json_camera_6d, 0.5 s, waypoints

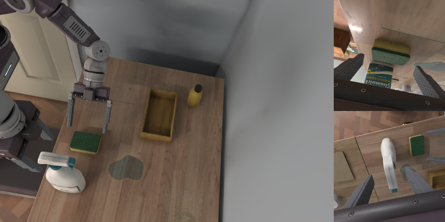R -298 97 661, 4 50 86, 12 -86 49, 70. L -273 52 957, -19 96 22, 98 18 4, 110. Camera 960, 13 -48 -87
{"right": {"position": [-0.298, 0.097, 0.661], "rotation": [-0.992, -0.083, 0.096, 0.120, -0.862, 0.493], "gripper": 0.070}, "left": {"position": [-0.273, 0.052, 0.957], "rotation": [-0.004, -0.221, 0.975, 0.982, 0.182, 0.045], "gripper": 0.110}}

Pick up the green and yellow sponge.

{"right": {"position": [-0.298, 0.097, 0.662], "rotation": [-0.992, -0.083, 0.096, 0.120, -0.861, 0.494], "gripper": 0.070}, "left": {"position": [-0.277, 0.068, 0.965], "rotation": [-0.004, -0.221, 0.975, 0.982, 0.182, 0.045], "gripper": 0.110}}
